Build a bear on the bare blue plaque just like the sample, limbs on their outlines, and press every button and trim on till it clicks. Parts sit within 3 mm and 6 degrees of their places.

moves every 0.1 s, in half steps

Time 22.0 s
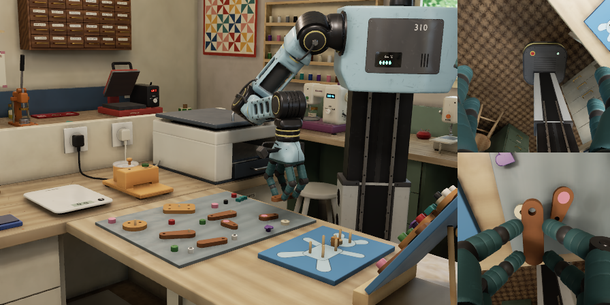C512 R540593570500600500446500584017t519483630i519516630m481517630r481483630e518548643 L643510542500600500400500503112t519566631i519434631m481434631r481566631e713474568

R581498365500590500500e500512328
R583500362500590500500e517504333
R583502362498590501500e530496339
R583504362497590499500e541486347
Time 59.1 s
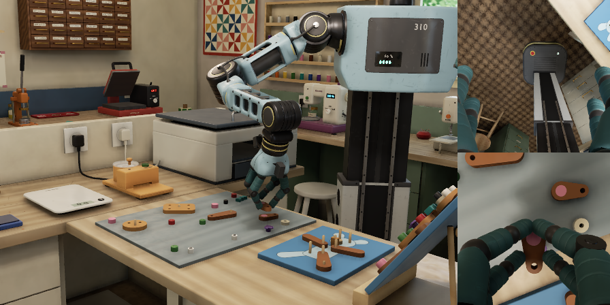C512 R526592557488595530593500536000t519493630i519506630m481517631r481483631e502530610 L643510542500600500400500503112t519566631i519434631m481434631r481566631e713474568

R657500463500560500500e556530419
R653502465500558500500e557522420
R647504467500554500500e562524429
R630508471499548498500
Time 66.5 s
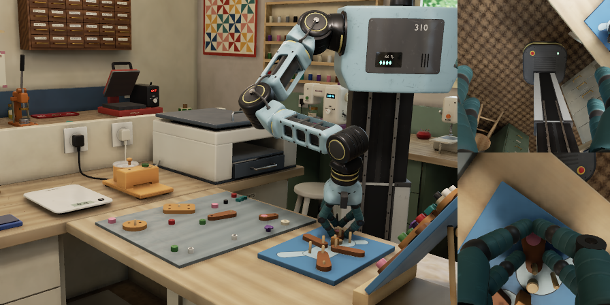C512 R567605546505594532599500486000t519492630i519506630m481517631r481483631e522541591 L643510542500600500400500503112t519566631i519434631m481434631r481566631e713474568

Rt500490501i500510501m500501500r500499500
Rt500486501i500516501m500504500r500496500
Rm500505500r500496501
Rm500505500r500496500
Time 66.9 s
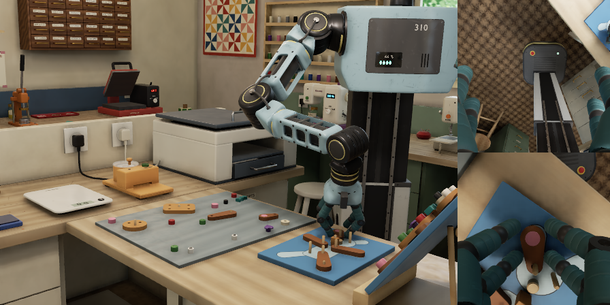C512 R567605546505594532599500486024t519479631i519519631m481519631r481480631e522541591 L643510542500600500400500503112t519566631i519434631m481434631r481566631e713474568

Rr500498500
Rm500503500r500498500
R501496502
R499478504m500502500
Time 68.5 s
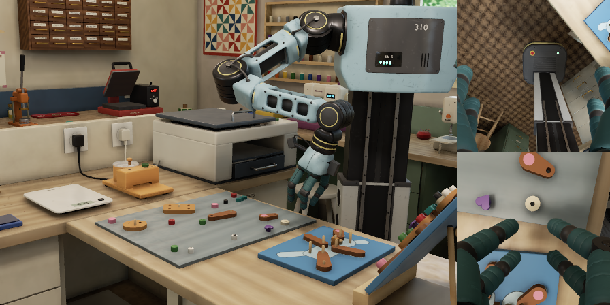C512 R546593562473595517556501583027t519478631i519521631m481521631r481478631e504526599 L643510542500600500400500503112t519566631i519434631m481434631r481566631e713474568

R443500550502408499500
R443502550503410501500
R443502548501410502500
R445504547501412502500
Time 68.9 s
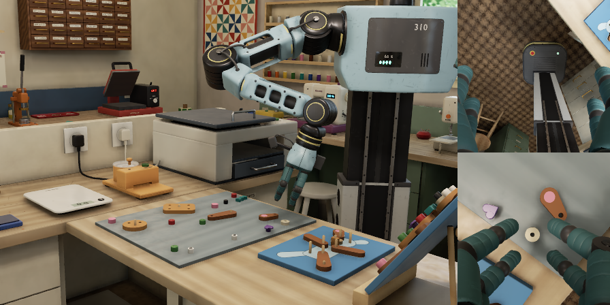C512 R537593569468595503510501600027t519478631i519521631m481521631r481478631e497518609 L643510542500600500400500503112t519566631i519434631m481434631r481566631e713474568

R446508545500416500500
R452514543502424499500
R456518537500436500500
R466524529500454500500
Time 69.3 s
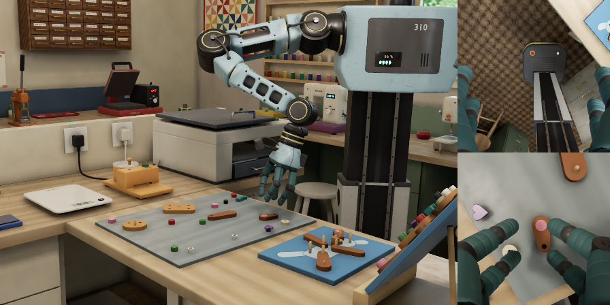C512 R529596575469595490470500595027t519478631i519521631m481521631r481478631e492508619 L643510542500600500400500503112t519566631i519434631m481434631r481566631e713474568

R476526521500470500500
R486520514500484500500
R494510508500492500500
R499504504
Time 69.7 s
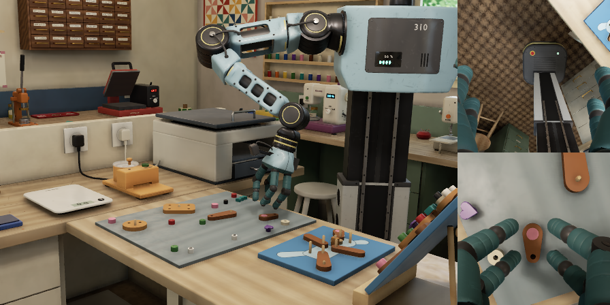C512 R527599577470595487460500592027t519478631i519521631m481521631r481478631e491505622 L643510542500600500400500503112t519566631i519434631m481434631r481566631e713474568

hold
hold
hold
R502508499t500499500i500502500m500501500r500499500
R502520499
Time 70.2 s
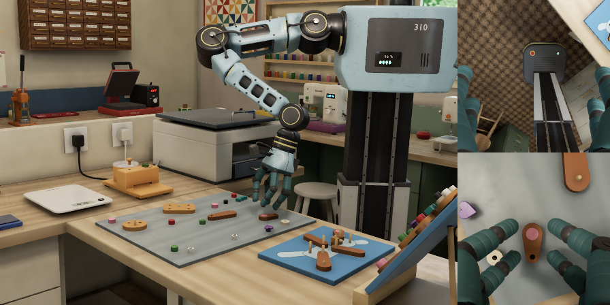C512 R527600577470595487460500592028t519478631i519522631m481522631r481478631e491505622 L643510542500600500400500503112t519566631i519434631m481434631r481566631e713474568

R502530499
R502534499501500502500
R502530499
R502524499
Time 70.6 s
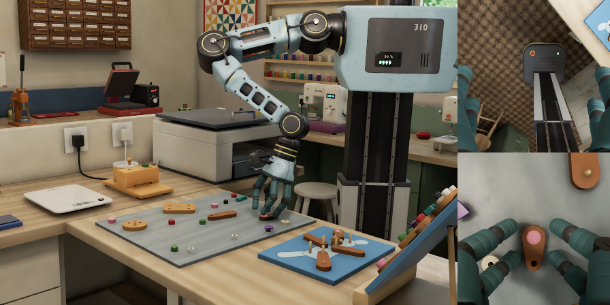C512 R527605576470594487460500592029t519477631i519523631m481522631r481478631e492509620 L643510542500600500400500503112t519566631i519434631m481434631r481566631e713474568

R501514502
hold
hold
hold
Rt500506500i500494500m500495500r500505500
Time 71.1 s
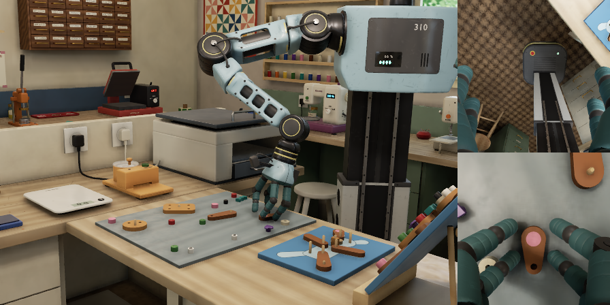C512 R527606576470594487460500592029t519477631i519523631m481522631r481477631e492510620 L643510542500600500400500503112t519566631i519434631m481434631r481566631e713474568

hold
Rt500506500i500494500m500495500r500505500
Rt500506500i500494500m500495500r500505500
Rt500506500i500494500m500495500r500505500
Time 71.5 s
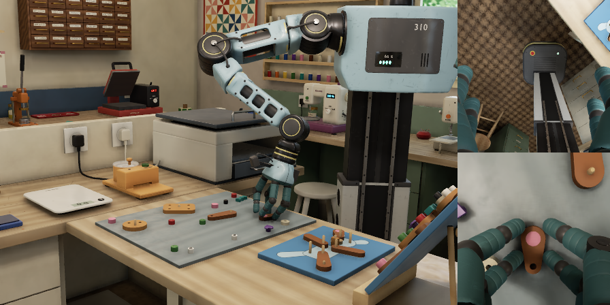C512 R527606576470594487460500592014t519485631i519516632m481517631r481481632e492510620 L643510542500600500400500503112t519566631i519434631m481434631r481566631e713474568

Rt500506500i500494500m500495500r500506500
Rt500506500i500494500m500501500r500501500
Rt500506499i500494499m500501499r500501499
Rt500506500i500494500
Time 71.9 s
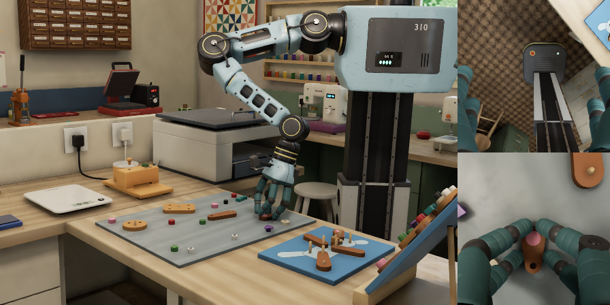C512 R527606576470594487460500592000t519493631i519509631m481517631r481481632e492510620 L643510542500600500400500503112t519566631i519434631m481434631r481566631e713474568

Rt500501499i500498499m500497499r500504498
Rt500503498i500494497m500491497r500510497
Rt500507496i500488494m500484495r500517495
Rt500511494i500482490m500479491r500522491
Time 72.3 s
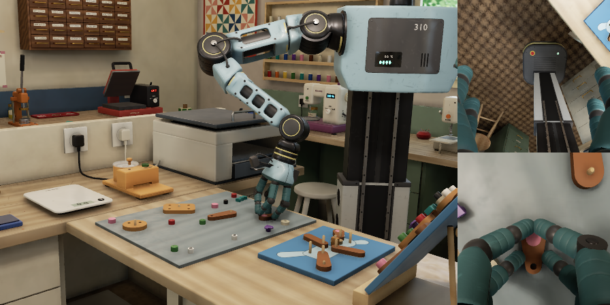C512 R527606576470594487460500592000t519494630i519506630m481516631r481483631e492510620 L643510542500600500400500503112t519566631i519434631m481434631r481566631e713474568

Rt500505498i500492496m500488496r500512496
Rt500501500i500498499m500495499r500506498
Rt500499500i500499499
Rm500494498
Rt500501499
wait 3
Rt500502500i500497499
hold
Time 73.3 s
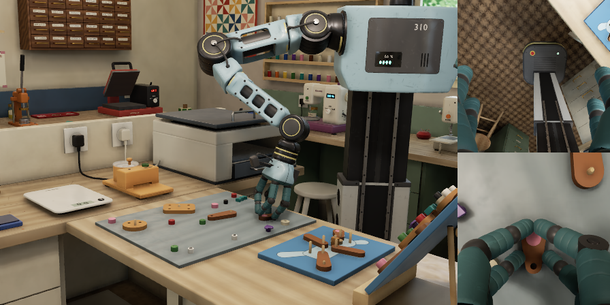C512 R527606576470594487460500592000t519494631i519507630m481516631r481483631e492510620 L643510542500600500400500503112t519566631i519434631m481434631r481566631e713474568

hold
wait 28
R503480501
R504458499500494500500
R516438490500476500500
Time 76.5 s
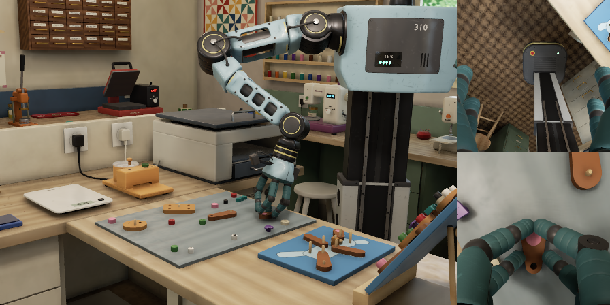C512 R527604576470594487459500591000t519494631i519507630m481516631r481483631e492509620 L643510542500600500400500503112t519566631i519434631m481434631r481566631e713474568

R528432484500454500500
R541440473500434500500
R547454466498420501500
R553470464499412498500
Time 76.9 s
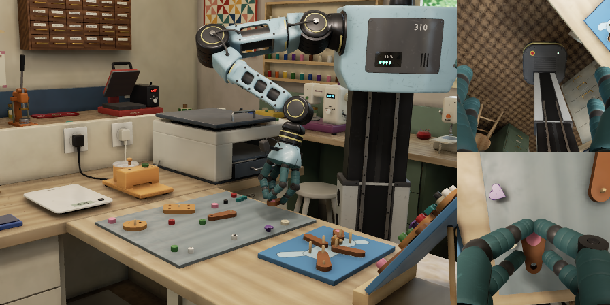C512 R532594572475595479434500575000t519494631i519507630m481516631r481483631e491505622 L643510542500600500400500503112t519566631i519434631m481434631r481566631e713474568

R552482462499408498500
R554488462499408498500
R554492462497408499500
R554494462498408501500
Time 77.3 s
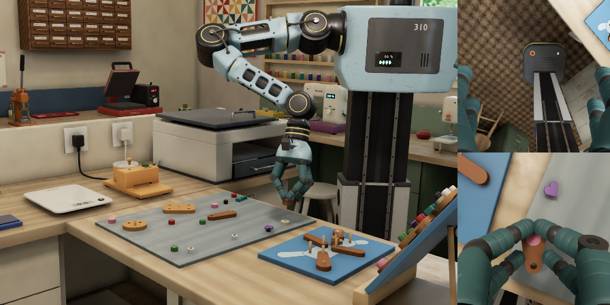C512 R541592565489595470406500534000t519494631i519507630m481516631r481483631e491505621 L643510542500600500400500503112t519566631i519434631m481434631r481566631e713474568

R554496460498406501500
R554498460500406500500
R554498460499406498500
R554500460499408498500
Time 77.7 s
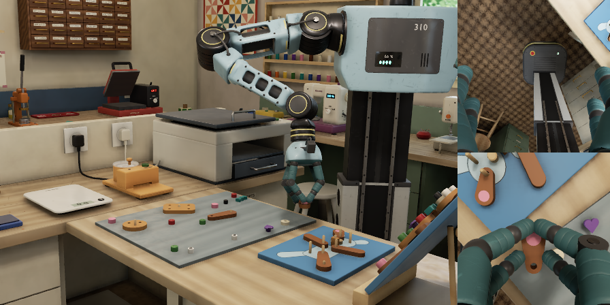C512 R549592559505595468401500484000t519494631i519507630m481516631r481483631e492507618 L643510542500600500400500503112t519566631i519434631m481434631r481566631e713474568

R554498460497408499500
R554500460497408499500
R554500460497406499500
R554500460499406498500
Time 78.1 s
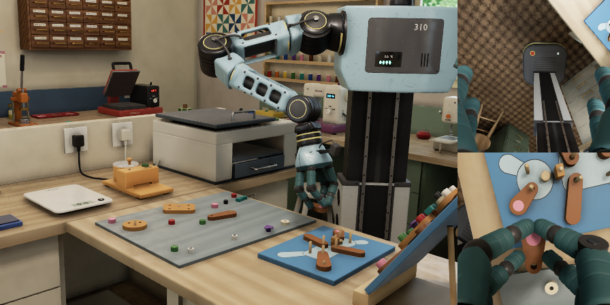C512 R558592552520594474421500438000t519494631i519507630m481516631r481483631e494511613 L643510542500600500400500503112t519566631i519434631m481434631r481566631e713474568

R553500458500406500500e525528438
R553500458498406501500
R555500457497406499500
R555502459499408498500
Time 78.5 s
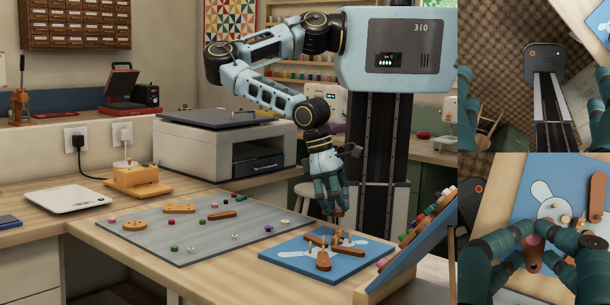C512 R566593545530594488462500408000t519494631i519507630m481516631r481483631e498516603 L643510542500600500400500503112t519566631i519434631m481434631r481566631e713474568

R554504460499412498500
R549506465498422501500
R544510469498434501500
R536514476498450501500
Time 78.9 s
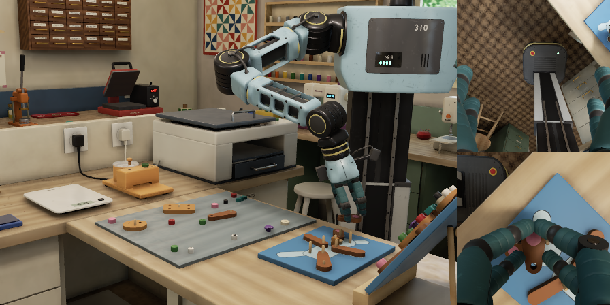C512 R574594539533594502505500400000t519494631i519507630m481516631r481483631e505521592 L643510542500600500400500503112t519566631i519434631m481434631r481566631e713474568

R529514481500466500500
R517512490500480500500
R509506497
hold
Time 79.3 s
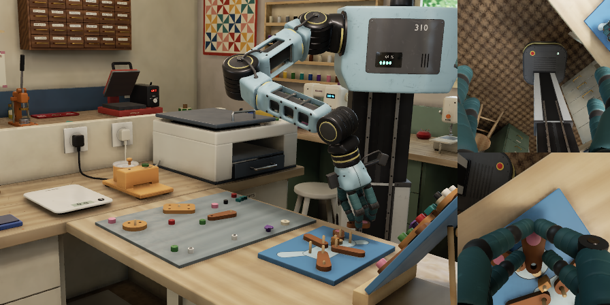C512 R578596537532594507521501402000t519494631i519507630m481516631r481483631e510523587 L643510542500600500400500503112t519566631i519434631m481434631r481566631e713474568

hold
hold
R500500500
R500504500498502501500
R500506500
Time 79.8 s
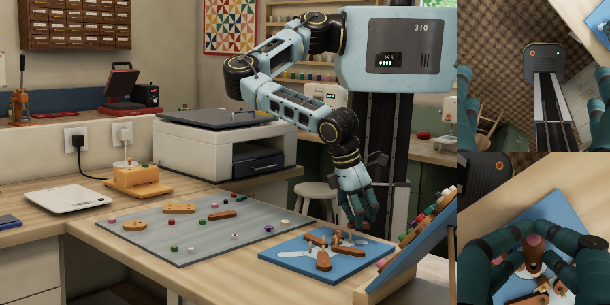C512 R578596536532594507521500402000t519494631i519507630m481516631r481483631e510523587 L643510542500600500400500503112t519566631i519434631m481434631r481566631e713474568

R500508500
R500510500499502498500
R501512502
R501512502
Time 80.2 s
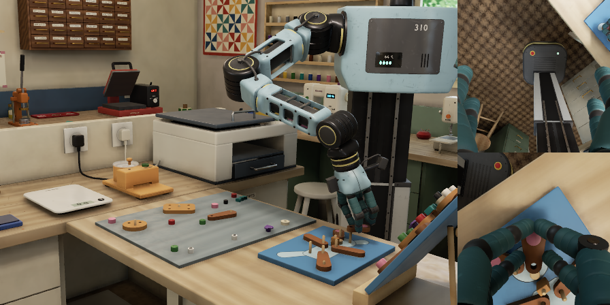C512 R578598536533594506520500402000t519494631i519507630m481516631r481483631e510524587 L643510542500600500400500503112t519566631i519434631m481434631r481566631e713474568

R501512502
R501512502
R501512502
R501512502
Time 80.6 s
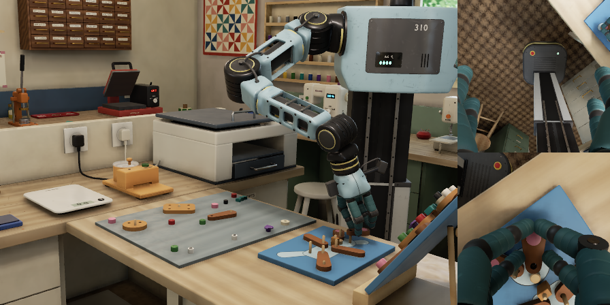C512 R578600536533594506520500402000t519494631i519507630m481516631r481483631e511524587 L643510542500600500400500503112t519566631i519434631m481434631r481566631e713474568

R501512502
R501512502
R501512502
R501512502
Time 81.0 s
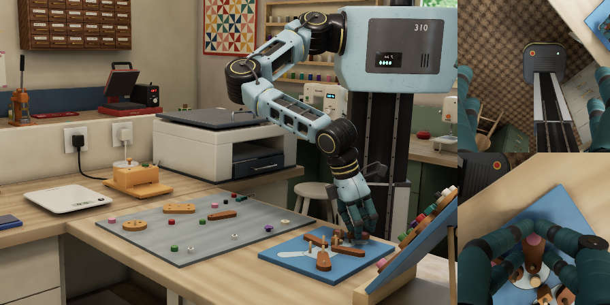C512 R578602536533594506520500402000t519494631i519507630m481516631r481483631e511525587 L643510542500600500400500503112t519566631i519434631m481434631r481566631e713474568

R501514502
R501514502
R501512502
R501510502
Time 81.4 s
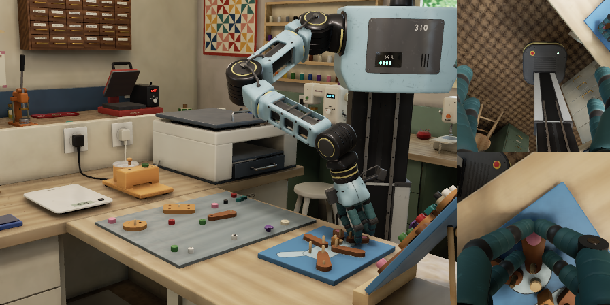C512 R578604536533594506520500402000t519494631i519507630m481516631r481483631e512526587 L643510542500600500400500503112t519566631i519434631m481434631r481566631e713474568

hold
hold
hold
hold
Rt500498500i500501500m500497499r500504499
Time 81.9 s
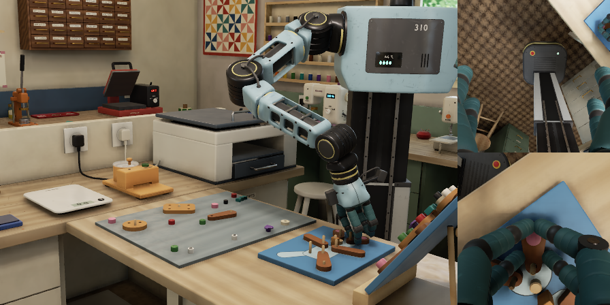C512 R578605536533594506520500402000t519494631i519507630m481516631r481483631e512526587 L643510542500600500400500503112t519566631i519434631m481434631r481566631e713474568

Rt500490501i500509501m500501500r500499500
Rt500486501i500513501m500505500r500496500
Rt500488500i500513501r500496500
Ri500508500m500504500r500496500
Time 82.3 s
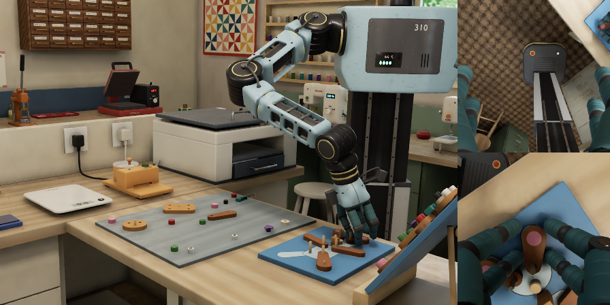C512 R578605536533594506520500402022t519480631i519519631m481520631r481481631e512526587 L643510542500600500400500503112t519566631i519434631m481434631r481566631e713474568

Rm500502500r500496500
hold
hold
Rr500499500
Rr500501500
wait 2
R499478503500502500500t500493500i500507500m500506500r500494500
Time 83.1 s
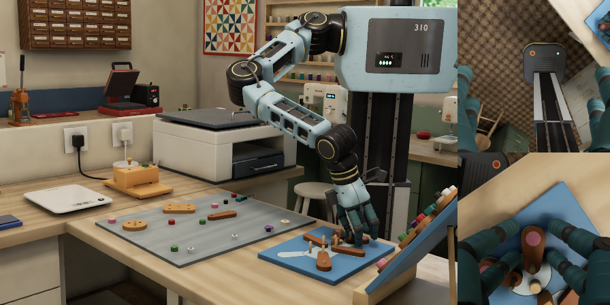C512 R578605536533594506520500402026t519479631i519521631m481521631r481478631e512526587 L643510542500600500400500503112t519566631i519434631m481434631r481566631e713474568

R497458503501508502500r500494500
R486446509499530503500
R476448517499552504500t500498500
R468460524499572504500
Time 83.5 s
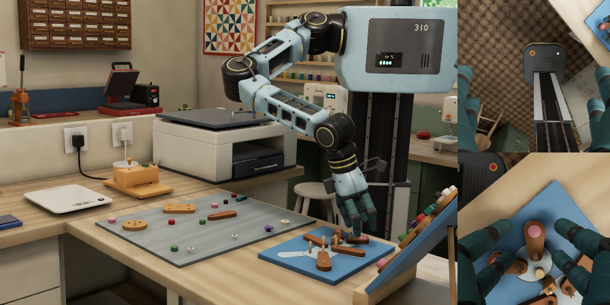C512 R576598537532595502507499400039t519472631i519528631m481527631r481473631e508523590 L643510542500600500400500503112t519566631i519434631m481434631r481566631e713474568

R463470528501584504500
R459478529501590504500
R459484527501594504500
R459488527501596504500
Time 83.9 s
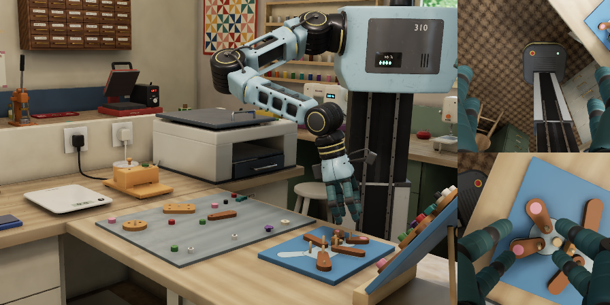C512 R570594541527595488461500408040t519472631i519528631m481527631r481472631e501520598 L643510542500600500400500503112t519566631i519434631m481434631r481566631e713474568

R461490527503596503500
R461492527503594503500
R461494527505594502500
R460496525505596502500
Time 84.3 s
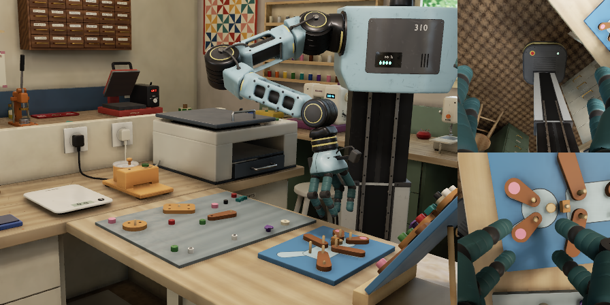C512 R563593545517596478420500439040t519472631i519528631m481527631r481472631e498518604 L643510542500600500400500503112t519566631i519434631m481434631r481566631e713474568

R460496525505596502500
R460496525505596502500
R462496524505594502500
R462498524505594502500
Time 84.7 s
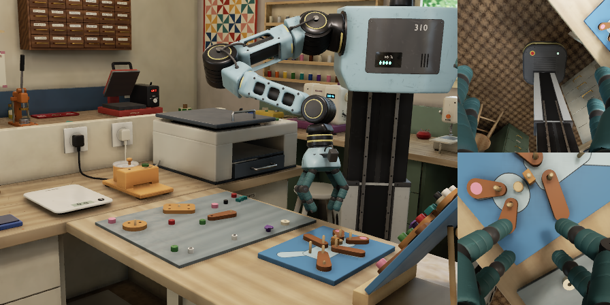C512 R556593548503597476401500487040t519472631i519528631m481527631r481472631e497517607 L643510542500600500400500503112t519566631i519434631m481434631r481566631e713474568

R462498524504594501500
R460498525504596501500e499496503
R460498525504596499500
R459498523506596498500
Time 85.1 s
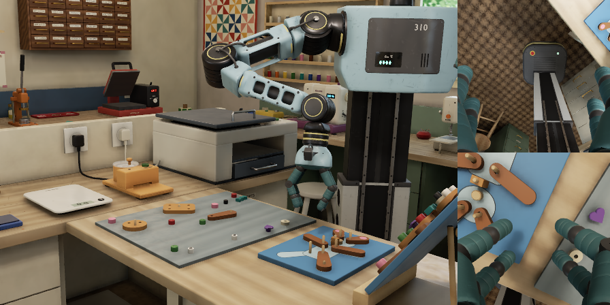C512 R549593552492598480408500538040t519472631i519528631m481527631r481472631e496517609 L643510542500600500400500503112t519566631i519434631m481434631r481566631e713474568

R459498523506596498500
R459498523505594496500
R459498523503594497500
R460498525503594497500
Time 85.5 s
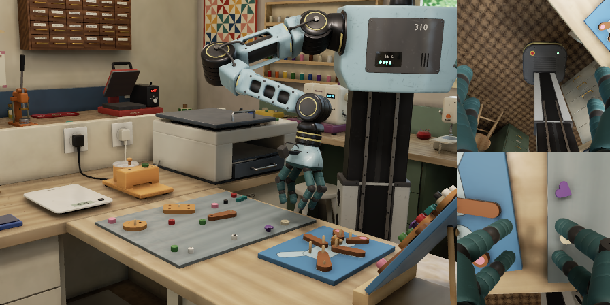C512 R543592556486598488439500579040t519472631i519528631m481527631r481472631e496516610 L643510542500600500400500503112t519566631i519434631m481434631r481566631e713474568

R460498525503594497500
R460500525502594495500
R459500523501594496500
R459500523501596496500
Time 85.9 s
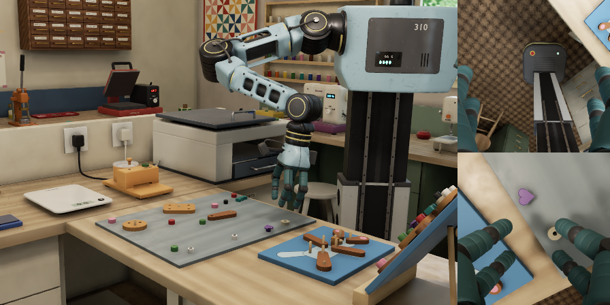C512 R536593560485599498486500599040t519472631i519528631m481527631r481472631e494513613 L643510542500600500400500503112t519566631i519434631m481434631r481566631e713474568

R459498523501596496500
R459498523498594494500
R457498524498594494500
R459500523496594495500
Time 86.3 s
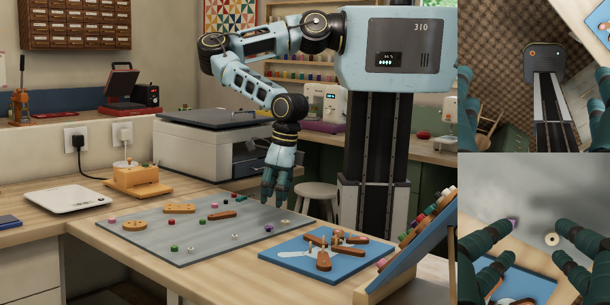C512 R530593563488599504538500593040t519472631i519528631m481527631r481472631e492509617 L643510542500600500400500503112t519566631i519434631m481434631r481566631e713474568

R457500524497594497500
R459500523497594497500
R457500524497594497500
R457500524495594498500
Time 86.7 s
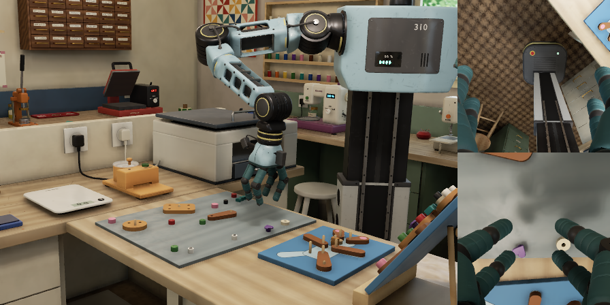C512 R523593567494600507579501562040t519472631i519528631m481527631r481472631e491503621 L643510542500600500400500503112t519566631i519434631m481434631r481566631e713474568

R458500526495594498500
R458500526495594498500
R460500525495596498500
R458502526494596500500
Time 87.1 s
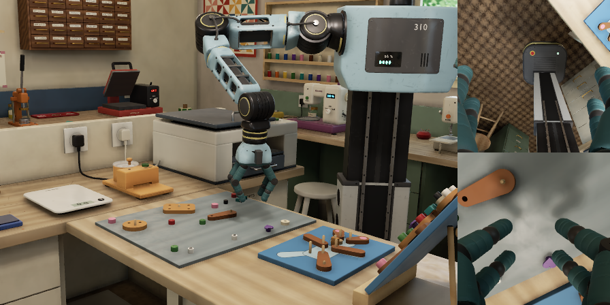C512 R516593570499600506599500514040t519472631i519528631m481527631r481472631e490496625 L643510542500600500400500503112t519566631i519434631m481434631r481566631e713474568

R458504526494594500500
R458506526494594502500
R458506526494594502500
R459508527494592502500
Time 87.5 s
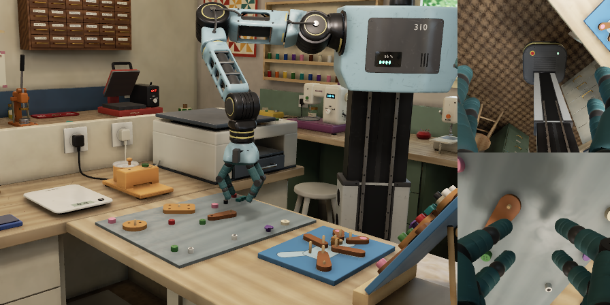C512 R510594574501600503593500463040t519472631i519528631m481527631r481472631e490490628 L643510542500600500400500503112t519566631i519434631m481434631r481566631e713474568

R458512526494590502500e502482516
R462516524496580501500e501492515
R467518520497568503500
R478514516499544503500
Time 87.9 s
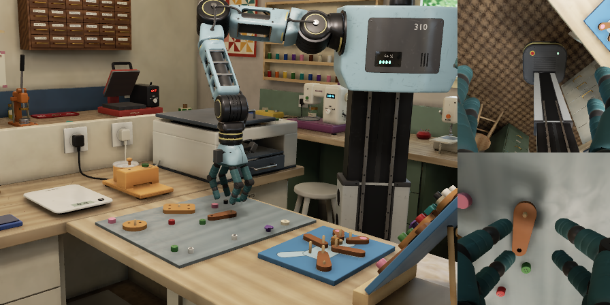C512 R503597578501600500567500426040t519472631i519528631m481527631r481472631e491487630 L643510542500600500400500503112t519566631i519434631m481434631r481566631e713474568

R489508510499524503500
hold
hold
hold
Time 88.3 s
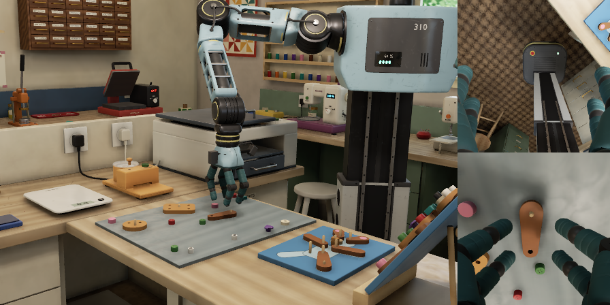C512 R501598579500600500559500419040t519472631i519528631m481527631r481472631e491487631 L643510542500600500400500503112t519566631i519434631m481434631r481566631e713474568

hold
R496508506500506500500
R490516508500510500500
R492516507500510500500
hold
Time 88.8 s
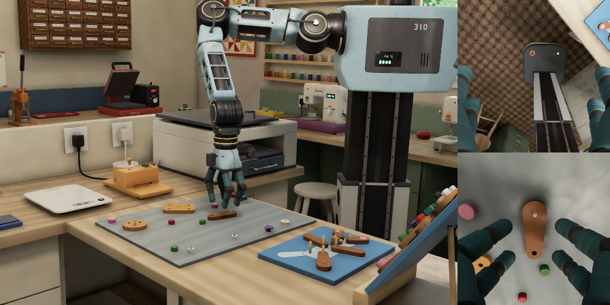C512 R500600579500600500556500417040t519472631i519528631m481527631r481472631e490488630 L643510542500600500400500503112t519566631i519434631m481434631r481566631e713474568

hold
hold
hold
hold
R501510502
